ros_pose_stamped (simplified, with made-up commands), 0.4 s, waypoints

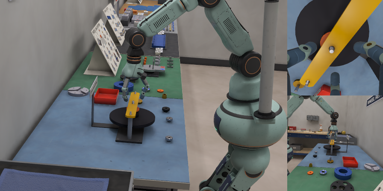R 481 190 1014, 0 1 -100, 100 7 1, 70, tips 0 -43 147, 38 22 147, -37 21 147. Base. Camera 353 1841 1648, 4 -93 -36, -100 -7 6
pose: {position: {x: 0.4812, y: 0.1905, z: 1.0142}, orientation: {x: -0.682, y: -0.731, z: -0.005, w: 0.001}}
gripper: {position: 0.0700}
thumb: {thumb_x: 0.0000, thumb_y: -0.0429, thumb_z: 0.1470}
index: {index_x: 0.0375, index_y: 0.0216, index_z: 0.1466}
middle: {middle_x: -0.0371, middle_y: 0.0214, middle_z: 0.1469}
base: {forward: 0.0000, left: 0.0000, turn_left: 0.000}

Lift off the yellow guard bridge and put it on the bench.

pose: {position: {x: 0.4853, y: 0.1888, z: 0.9822}, orientation: {x: -0.703, y: -0.712, z: -0.005, w: 0.001}}
gripper: {position: 0.0702}
thumb: {thumb_x: 0.0000, thumb_y: -0.0431, thumb_z: 0.1470}
index: {index_x: 0.0381, index_y: 0.0214, index_z: 0.1473}
middle: {middle_x: -0.0374, middle_y: 0.0215, middle_z: 0.1469}
base: {forward: -0.0003, left: 0.0003, turn_left: 0.000}
